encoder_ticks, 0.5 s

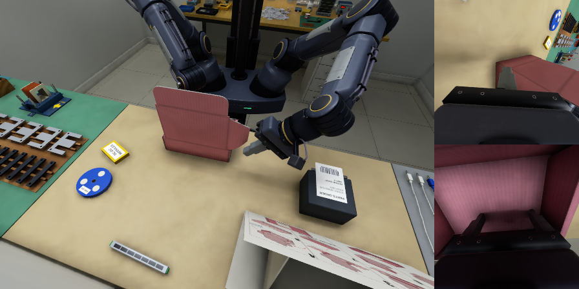R joints 5 33 23 114 -44 49 54, 403 -136 15, 0 0 -100, -9 -100 0, 98. L joints 8 46 22 71 5 67 2, 557 55 126, -9 -64 -76, -6 -76 64, 0. Torso joints 430. Base. Camera 906 7 554, -64 -8 -76, -14 99 2
2102,2427,2306,3348,1551,2610,2661,98,2135,2574,2304,2855,2100,2814,2074,0,430,0,0,2048

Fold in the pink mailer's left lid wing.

2100,2446,2291,3351,1533,2589,2676,98,2203,2445,2360,3115,2182,2615,2029,0,428,0,0,2048
